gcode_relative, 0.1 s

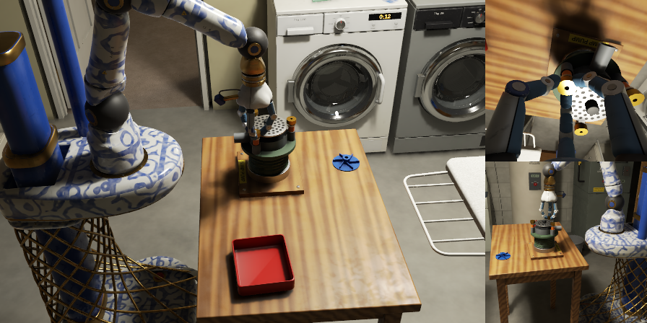R 441 -27 990, 0 0 -100, 28 96 0, 19, tips 0 -17 146, 16 9 146, -15 9 146. Base. Camera 410 -1196 1784, -1 80 -61, 100 -3 -4

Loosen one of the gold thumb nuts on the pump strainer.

G91 G1 X0.0 Y-0.2 Z0.5 A0.0 B0.0 C11.8 S4.4
